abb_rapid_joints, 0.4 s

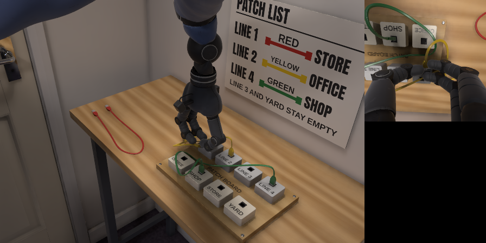R joints -11 114 -13 112 -59 13 65, 521 -703 53, -1 0 -100, 64 77 -1, 1, tips 0 -14 159, 15 13 160, -15 6 158. Torso joints 657. Base. Camera -202 -790 605, 82 15 -55, 19 -98 1
MoveAbsJ [-10.9,114.0,-13.2,111.7,-59.0,12.9,64.8], vmax, fine, tool0;
g_MoveTo 1.0;
Set_thumb [0.0,-14.0,158.8];
Set_index [15.2,13.2,159.6];
Set_middle [-15.2,5.7,158.2];
Set_torso [656.7];
Set_base [0.0,0.0,0.0];

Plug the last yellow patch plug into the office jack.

MoveAbsJ [-10.9,114.2,-12.9,111.3,-59.1,13.4,64.5], vmax, fine, tool0;
g_MoveTo 0.0;
Set_thumb [0.0,-9.8,156.7];
Set_index [15.2,9.4,158.7];
Set_middle [-15.2,6.7,159.1];
